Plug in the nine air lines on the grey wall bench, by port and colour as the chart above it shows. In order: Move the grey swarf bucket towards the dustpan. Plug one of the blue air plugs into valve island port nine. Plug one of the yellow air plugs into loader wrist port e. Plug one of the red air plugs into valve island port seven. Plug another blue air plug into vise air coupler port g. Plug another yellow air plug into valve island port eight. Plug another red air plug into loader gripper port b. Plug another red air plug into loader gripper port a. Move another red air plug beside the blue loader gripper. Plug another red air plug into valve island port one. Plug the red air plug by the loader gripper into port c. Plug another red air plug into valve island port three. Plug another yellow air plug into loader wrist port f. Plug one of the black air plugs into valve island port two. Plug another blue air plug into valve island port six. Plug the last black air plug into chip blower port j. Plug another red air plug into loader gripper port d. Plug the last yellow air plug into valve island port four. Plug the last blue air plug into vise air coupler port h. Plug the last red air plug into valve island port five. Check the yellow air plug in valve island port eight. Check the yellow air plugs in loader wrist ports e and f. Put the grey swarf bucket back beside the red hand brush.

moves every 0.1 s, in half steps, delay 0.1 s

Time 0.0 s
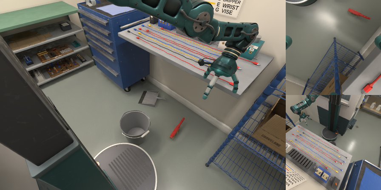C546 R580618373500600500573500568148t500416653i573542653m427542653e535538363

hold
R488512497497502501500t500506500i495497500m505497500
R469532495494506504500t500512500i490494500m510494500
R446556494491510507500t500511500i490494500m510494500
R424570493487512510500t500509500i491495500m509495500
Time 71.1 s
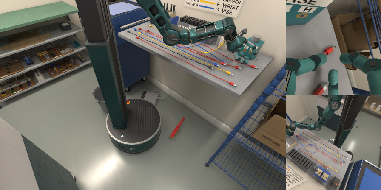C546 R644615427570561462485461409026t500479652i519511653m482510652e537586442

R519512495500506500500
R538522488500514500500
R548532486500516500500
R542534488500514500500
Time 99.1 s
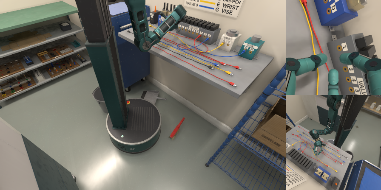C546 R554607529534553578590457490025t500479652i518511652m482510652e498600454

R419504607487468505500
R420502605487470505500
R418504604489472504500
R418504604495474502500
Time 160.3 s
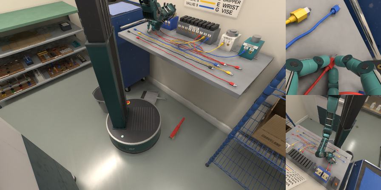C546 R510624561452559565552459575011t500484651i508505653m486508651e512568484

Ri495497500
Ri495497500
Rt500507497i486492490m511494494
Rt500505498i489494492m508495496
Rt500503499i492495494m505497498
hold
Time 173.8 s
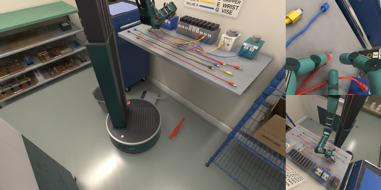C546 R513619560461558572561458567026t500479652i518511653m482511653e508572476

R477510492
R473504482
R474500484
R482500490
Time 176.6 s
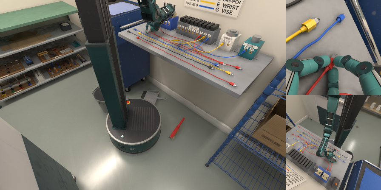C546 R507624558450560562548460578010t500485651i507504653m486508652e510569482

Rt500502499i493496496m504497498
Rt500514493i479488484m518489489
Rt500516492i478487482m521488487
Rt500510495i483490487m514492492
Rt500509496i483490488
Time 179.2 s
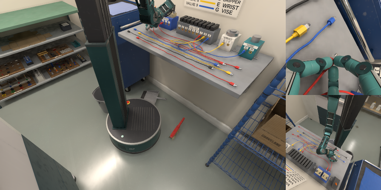C546 R506617558454559566551457574005t500489649i508505654m490506651e507572478

R502500501
hold
hold
hold
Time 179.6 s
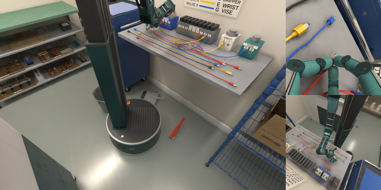C546 R507617558453559566551457574005t500489649i508505654m490506651e507572478

R502500501
hold
hold
hold
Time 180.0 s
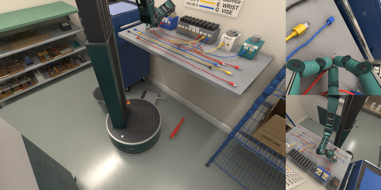C546 R507617558453559566551457574005t500489649i508505654m490506651e507571478

R503492499498512499500
R506484501498524499500
R509476500497536501500
R511472500498546504500
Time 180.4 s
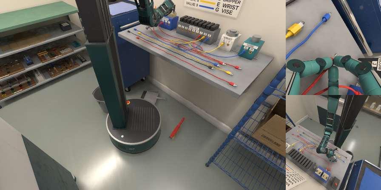C546 R508615559461560570559457569005t500489649i508505654m490506651e506573475

R513470501498552504500
R512468503499552502500
R514470502499552502500
R517476501499552502500
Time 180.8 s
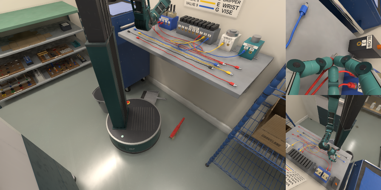C546 R511608559487560579580459544005t500489649i508505654m490506651e500576467

R520484500501552503500
R523492497501552503500
R527498494502552501500
R528502495500552500500
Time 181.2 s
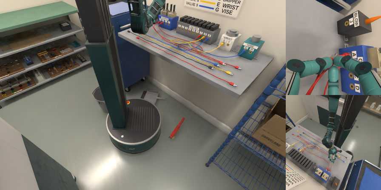C546 R517605559516561578591461512005t500489649i508505654m490506651e495578460

R528506495500554500500
R530506496500552500500
R531510498500548500500
R533514504497542501500
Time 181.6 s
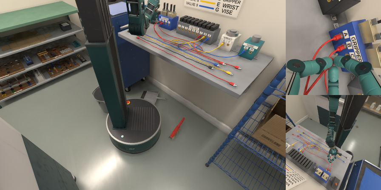C546 R524606558543561567589461478005t500489649i508505654m490506651e492578456

R533520510497536503500
R534522512497530503500
R532522516496524505500
R533520519498518504500
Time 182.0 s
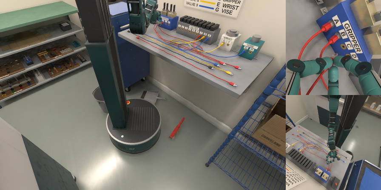C546 R531611559557563552582461458005t500489649i508505654m490506651e492578459

R532518521499510502500
R528516521
R516508513
hold
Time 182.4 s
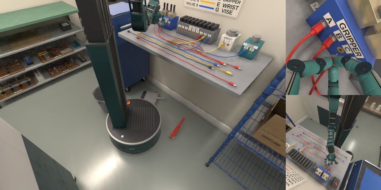C546 R537614564559564548580462453005t500489649i508505654m490506651e495577465

R500500500
hold
hold
R504500502499506502500
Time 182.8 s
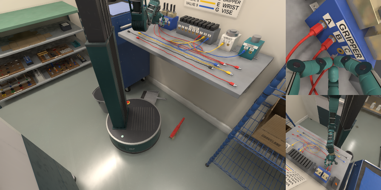C546 R537614564559564548580462453005t500489649i508505654m490506651e495577466

R508500506497510503500
R511500509497510503500
R513500510497506503500
R514500513499504502500
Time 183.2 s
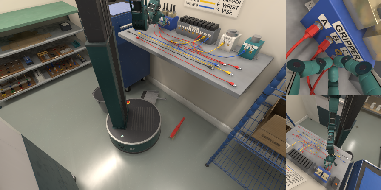C546 R539615565561566544578462449005t500489649i508505654m490506651e496576468

R518500514
R521498518
R526496520
R524496519i499500500
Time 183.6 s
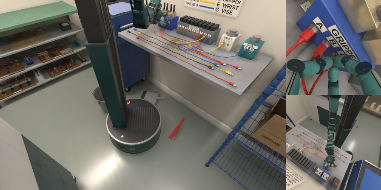C546 R542614567560567543577463449004t500489649i507504653m490506651e498575473

R517498512
R508500506i503502502
R502500501i506503503
R497502497i508505503
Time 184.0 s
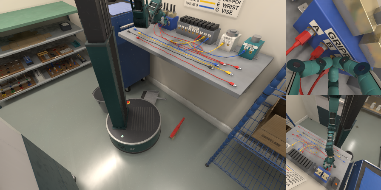C546 R542614568561567543577463449003t500489649i505503653m490506651e498575473

R494502493
R494500493
Ri501501501
R498498499i497498499
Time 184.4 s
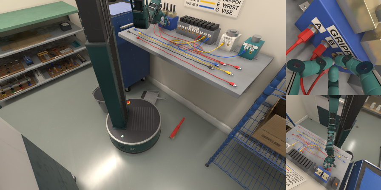C546 R541614567561567543577463448007t500489649i511506655m490506651e497575471

Ri495497498
Ri497498499
Ri499500500
R498500499
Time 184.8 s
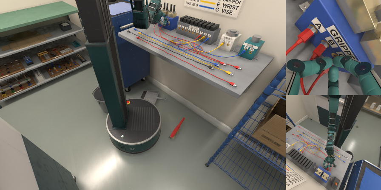C546 R541614567561567543577463448004t500489649i507504654m490506651e497575471

R498500499
hold
hold
hold
R492500494
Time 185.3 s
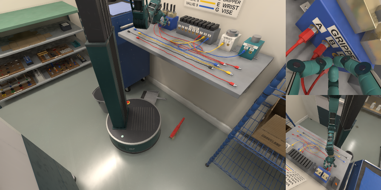C546 R541615567561567543577463448004t500489649i508504654m490506651e497575471

R486500487
R481500483
R483500484
R489500491
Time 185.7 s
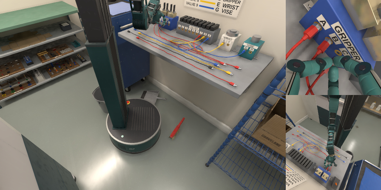C546 R538615564561567543577463448004t500489649i508504654m490506651e495576468

R497500497
hold
hold
R502500501498496504500
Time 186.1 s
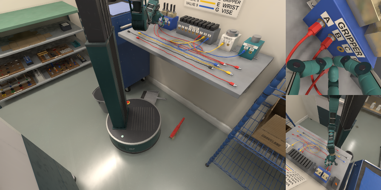C546 R537615564561567543577463448004t500489649i508504654m490506651e495576467

R504500502495492507500
R504502502494488508500
R504502502494488508500
R504500502495488507500
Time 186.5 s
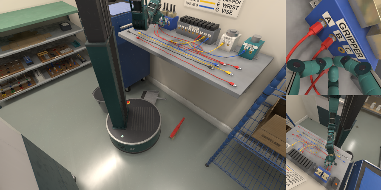C546 R538615564556570544581464453004t500489649i508504654m490506651e496576469

R504500502493488506500
R502500501493488506500
R504500502495490507500
R504500502496494505500
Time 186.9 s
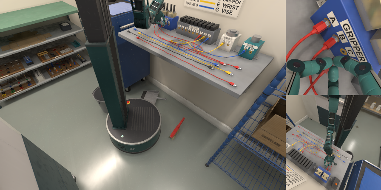C546 R538615564549574546586466462004t500489649i508504654m490506651e499575471

hold
hold
hold
R505500504499504502500
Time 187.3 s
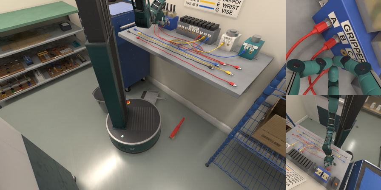C546 R538615564546576546588468465004t500489649i508504654m490506651e500574472

R511500509496506505500
R516498513
R516500513
R516500513
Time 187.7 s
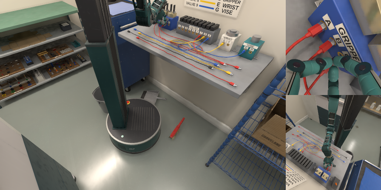C546 R541615566546578543588469463004t500489649i508504654m490506651e501573475

R516500513
R521498518i503502500
R526498520i507504502
R526500520i512507504
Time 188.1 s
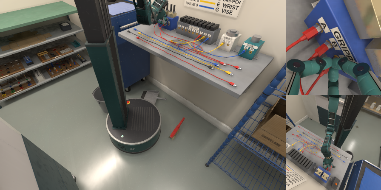C546 R542615568546578543588469464000t500489649i502501651m490506651e503572478

R523500518500502500500i515509506
R516502513i518510508
R510502507i519511508
R504502502
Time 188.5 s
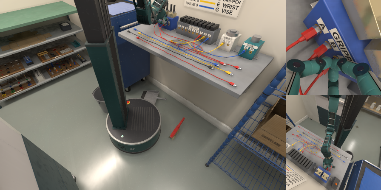C546 R542615568546578543588468463000t500489649i501501650m490506651e503572479

R501502498i508505504
R503500499i511506505
Ri511507505
R506498502i513508506
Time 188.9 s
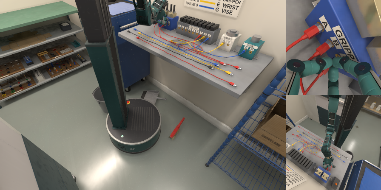C546 R541615567546578543588469463003t500489649i506503653m490506651e502573477

R505498504i514508506
R503498503i515508505
R498498499
R493498495
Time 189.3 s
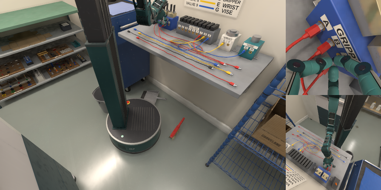C546 R541616566546578542588469463006t500489649i509505655m490506651e502573477

R489498491
R486498487i492496496
Ri485491492
R495500496i486492493
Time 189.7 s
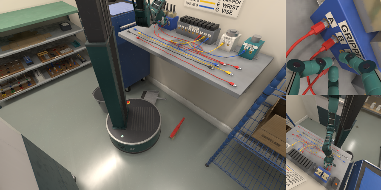C546 R539615564546578543587469463009t500489649i514508656m490506651e500574474

hold
hold
R501500503499494502500
R505500504498490504500
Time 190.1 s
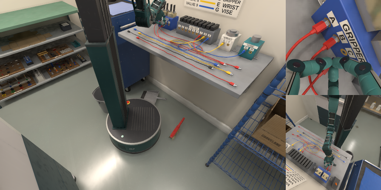C546 R538615564546578542588469463003t500489649i505503652m490506651e500574474

R508500506497488503500
R510500507497488503500
R512500512
R514500513499496502500
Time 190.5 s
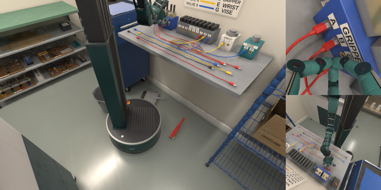C546 R540616566540580545591470472003t500489649i505503652m490506651e503573477

R517498516
R519498517
R524498519i501501500
R529500523
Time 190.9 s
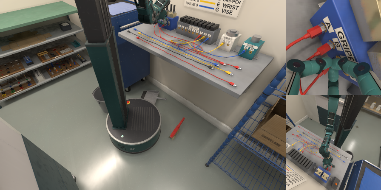C546 R542615568539580545592470473000t500489649i501501650m490506651e505571479

R528500521t500509495i504502501m513493491
R524502519500502500500t500510495i505503503m515491490
R517504512
R510504507t500510494
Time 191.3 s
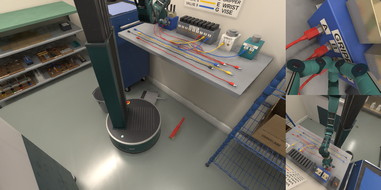C546 R543615569540580545591470473002t500488650i497498647m489506651e506571481

R504504500
R498504495t500511494
hold
hold
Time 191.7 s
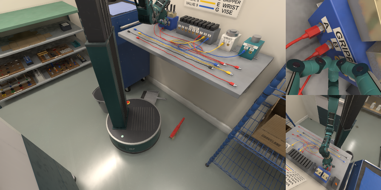C546 R542615568540580545591470472000t500488650i499500648m490506651e505572479

R499500502
R499500502
Rt500494503i516509505m495503502
Rt500492503i521512505m493504502
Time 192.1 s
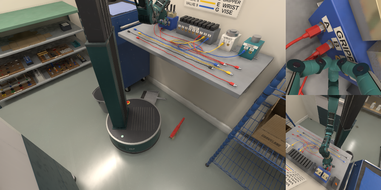C546 R542616568540580545591470472000t500488650i500500648m490506651e505572479

Ri524514505
Ri524514505
Rt500499500i524514506
Ri524514507
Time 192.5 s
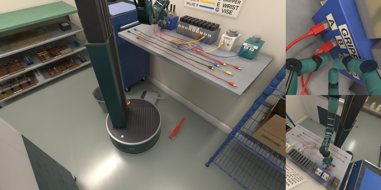C546 R541616566539581544591471472015t500481653i508505648m484509653e504572478

R510494511t500501500i524514507m501500500
R508494508507502494500i525514508
R503496503510504491500i526515508
R498496499512504488500i526515508
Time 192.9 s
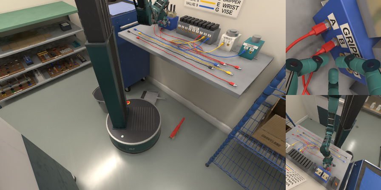C546 R540616566541579546591469471018t500482653i513507650m484509653e503572477

R496496498512504488500
R495496496513504490500
R493498495513504490500i513507503
R492502492511504490500i508505502
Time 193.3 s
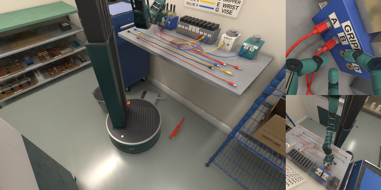C546 R539616564548571551587465466029t500482653i527516655m484509653e499575471

R491502492511504490500i504502501
R492502494511504490500i499499500
R493504497511504490500i491495498
R494504498510504487500i486492497
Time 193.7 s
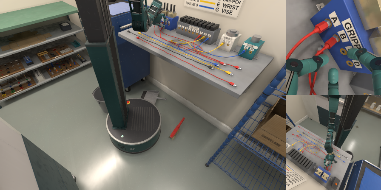C546 R537616563555563555583462460032t500482653i531518656m484509653e495577465

R496506498510504487500i487492497
R497506497511504490500
R497506497511504490500
R497504497509504489500i498499499
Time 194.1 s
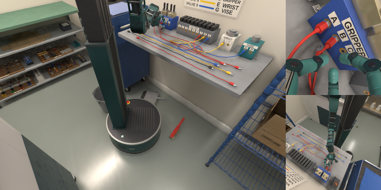C546 R537617563561554557579458455021t500482653i517510653m484509653e493578461

R496504498509504489500
hold
R500502500
hold
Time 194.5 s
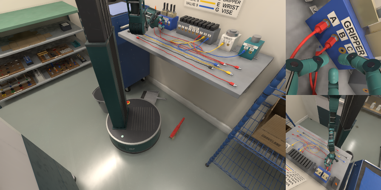C546 R536617563566548558575456451020t500482652i516509653m484509653e492578458

hold
hold
Rt500499500
R501498498
hold
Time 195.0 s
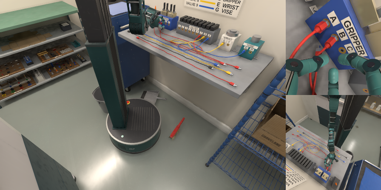C546 R537617563566548558575456451020t500482652i516509653m484509653e492578458

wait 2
Rt500496500i503501500m497502500
R499500497
R497500497t500496500m498501500
R495498496t500497500
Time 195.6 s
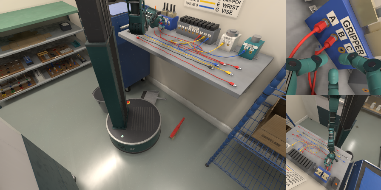C546 R537617563566548558575456451025t500479652i518510653m482510653e492578457

R490484493
R484470487498500504500
R476456479490500513500
R477450468480504522500t500501500
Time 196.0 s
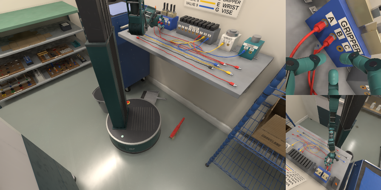C546 R535614561565548558576457451027t500477652i518511653m482511653e491578456

R504458441482514523500t500502500
R537474414487526516500
R562490396493532510500
R572494394497536503500
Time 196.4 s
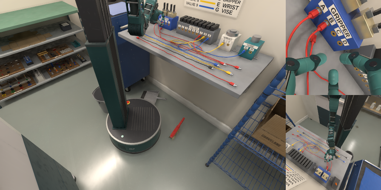C546 R535606549562563547577462449026t500478652i518511653m482510653e490578453

R576498396500538500500
R575500397500538500500
R577502398498536499500
R577500398498536499500
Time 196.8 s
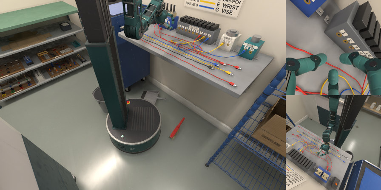C546 R550606527570565530563463432026t500479652i518511653m482510653e486578445

R577500398499536497500
R578500396499538497500
R578500396499538497500
R578500396499536497500
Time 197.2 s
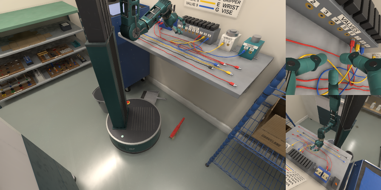C546 R566606506575565511544462419026t500479652i518511653m482510653e482578443

R579504397499536497500
R579504399499538497500
R579504399499538497500
R579506397499536497500
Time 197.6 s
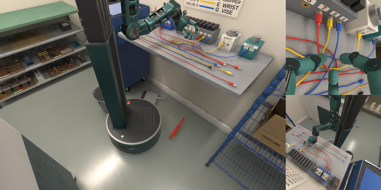C546 R583606482576564489519462410026t500479652i518511653m482510653e485578448

R580506395499536497500
R580506395497536497500
R579504397497536497500
R581504398497536497500
